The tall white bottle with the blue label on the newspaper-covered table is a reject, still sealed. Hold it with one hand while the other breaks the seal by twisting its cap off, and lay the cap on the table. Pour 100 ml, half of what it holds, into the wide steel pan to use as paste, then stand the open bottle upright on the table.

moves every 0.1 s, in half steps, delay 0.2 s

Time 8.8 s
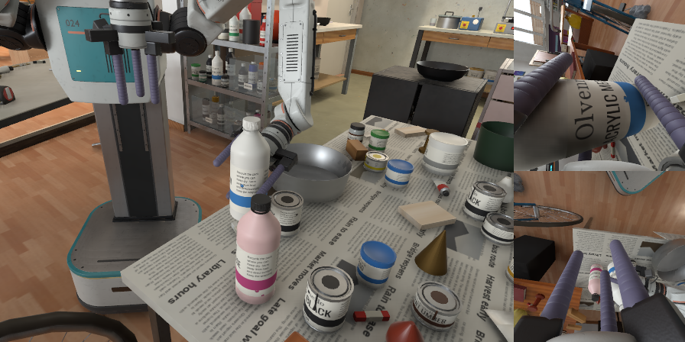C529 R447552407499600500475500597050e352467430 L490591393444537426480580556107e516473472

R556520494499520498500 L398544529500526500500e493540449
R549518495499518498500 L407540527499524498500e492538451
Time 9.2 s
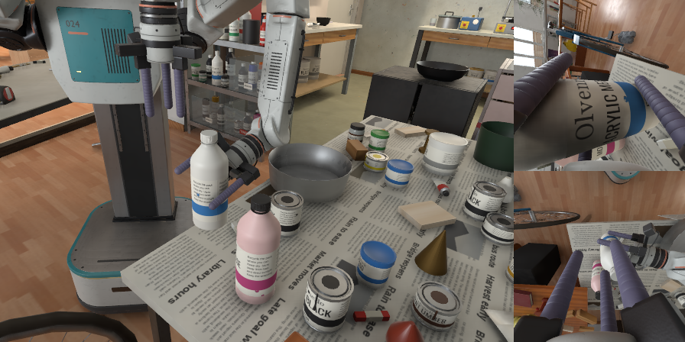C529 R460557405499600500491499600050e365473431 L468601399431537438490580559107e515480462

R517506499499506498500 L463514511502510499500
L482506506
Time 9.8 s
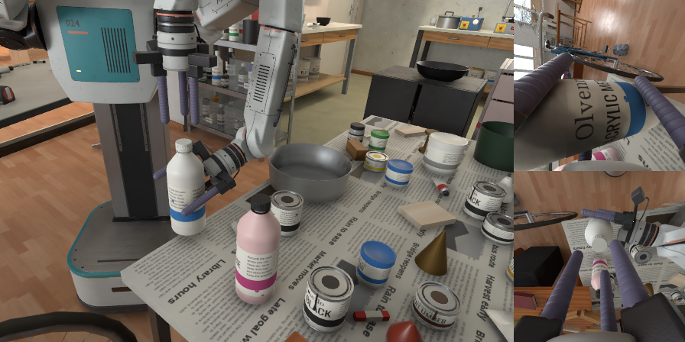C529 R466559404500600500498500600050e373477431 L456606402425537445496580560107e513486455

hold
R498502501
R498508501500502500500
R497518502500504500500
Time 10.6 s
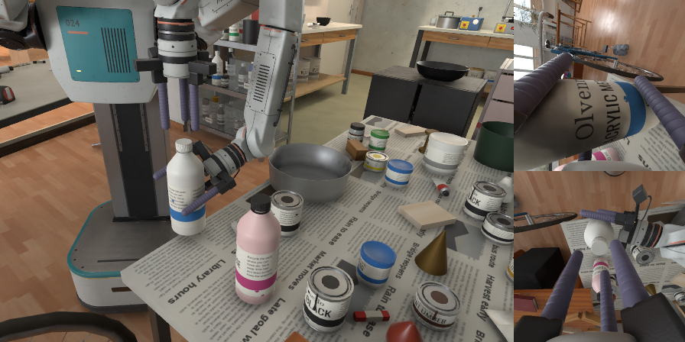C529 R466563404500600500500500600050e373478430 L456606402425537445496580560107e513486455

R497528502500504500500
R498522501500504500500
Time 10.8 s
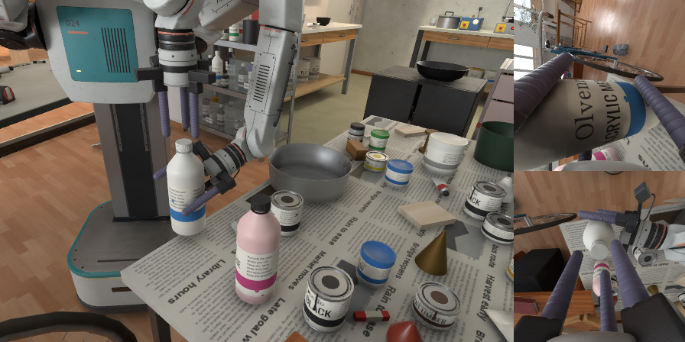C529 R466566404500600500502500600050e373480429 L457606402425537445496580560107e513486455

R498516501
R497510502
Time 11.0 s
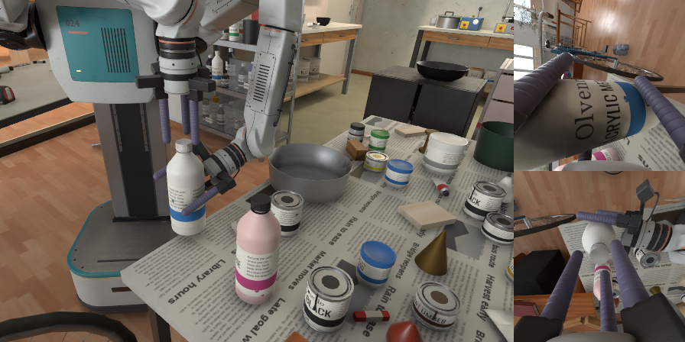C529 R466571404500600500504500600050e374481429 L456606402425537445496580560107e513486455

R497506502
hold
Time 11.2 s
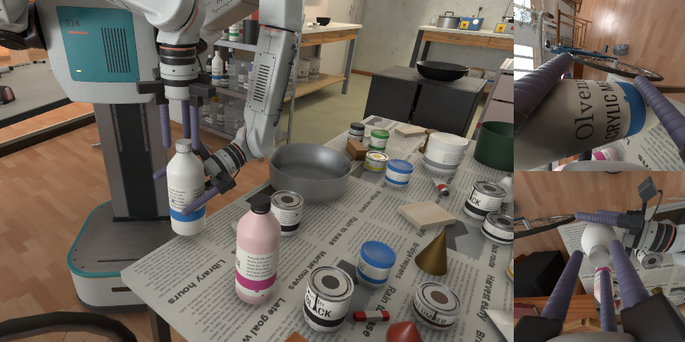C529 R466572403500600500504500600050e374482428 L457606402425537445496580560107e513486455

hold
R497498502500502500460
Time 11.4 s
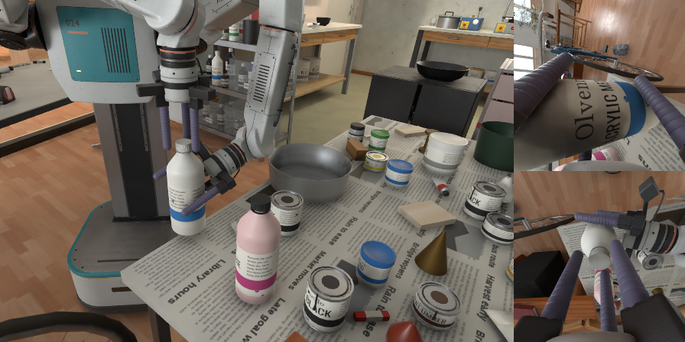C529 R466573404500600500505500600050e374482428 L457606402425537445496580560107e513486455

R497498502500502500460
R497498502499500498460
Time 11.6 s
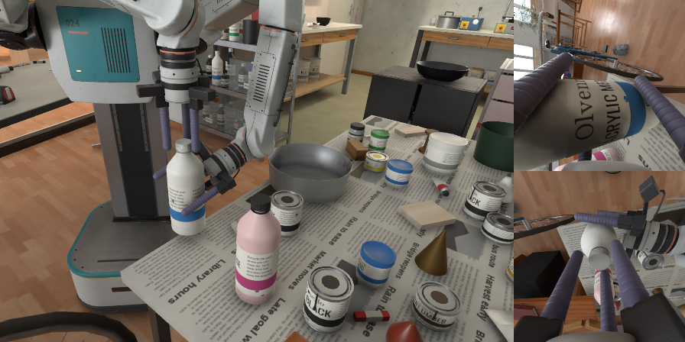C529 R466574404500600500505500600050e374483428 L456606402425537445496580560107e513486455

R498498501499500498460
R497498502500500500467
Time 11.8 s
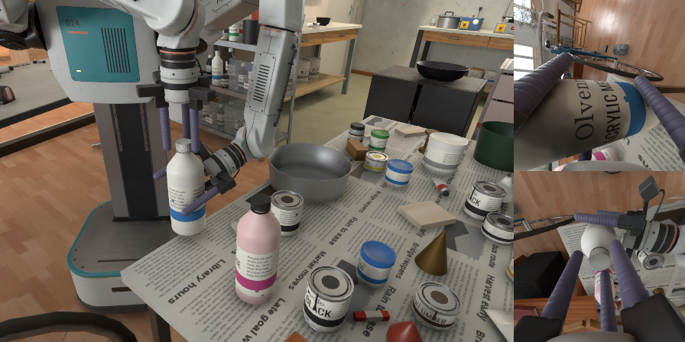C529 R466574404500600500505500600048e374483428 L456606402425537445496580560107e513486455

hold
hold
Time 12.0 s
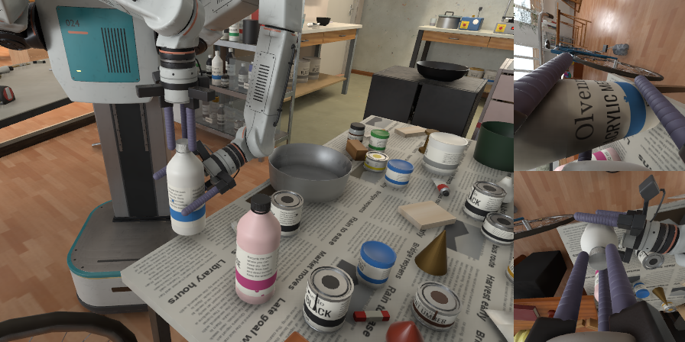C529 R466574404500600500505500600032e374482428 L456606402425538445497580559107e513486455

hold
hold
hold
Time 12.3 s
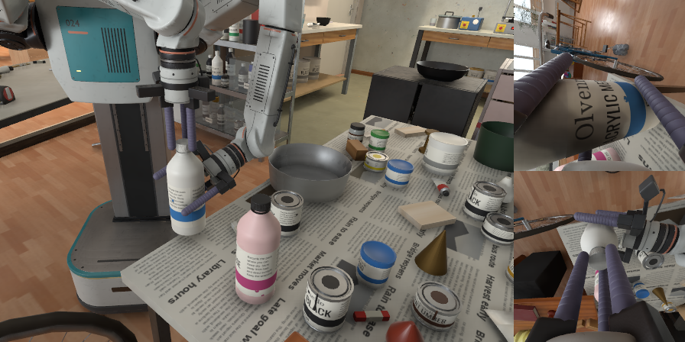C529 R466574404500600500505500600032e374482428 L456606402425537445497580559107e513486455

R498498501500478500500
R497498502500452500500
R497496502500430500500e494530479
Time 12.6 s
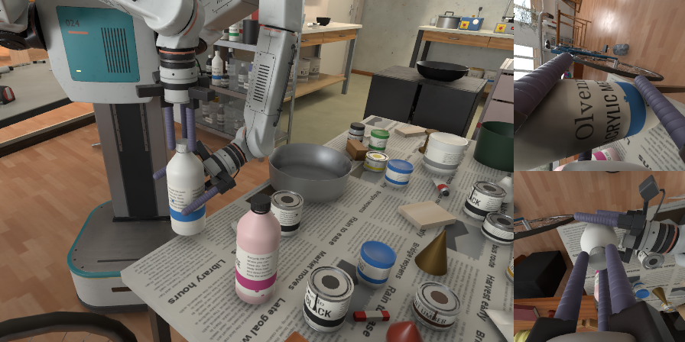C529 R466574404500600500503500600032e374482428 L456606401425537445496580559107e513486455

R497496502500416500500e487550464
R497498502500414500500e489550466
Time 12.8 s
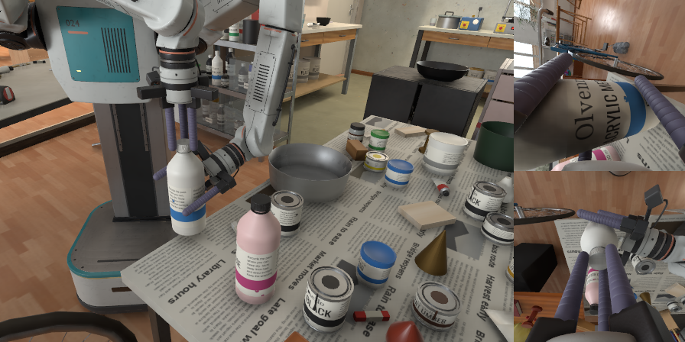C529 R466574404500600500483500599032e373483427 L457606401427538443495580559107e514486455

R496498501500416500500
R497498502500418500500
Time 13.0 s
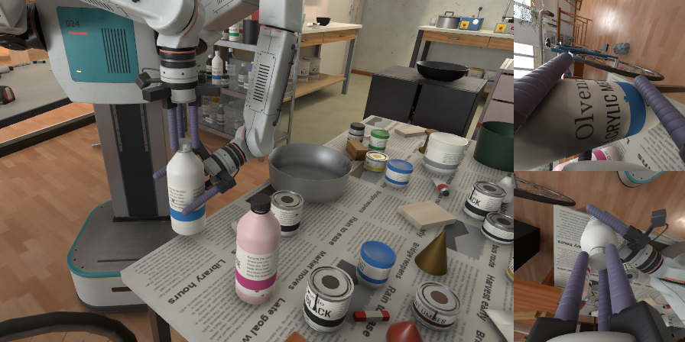C529 R466574404500600500460500591032e372488423 L457606402426537444496580559107e514486455

R498498504500418500500
R497498502498418501500
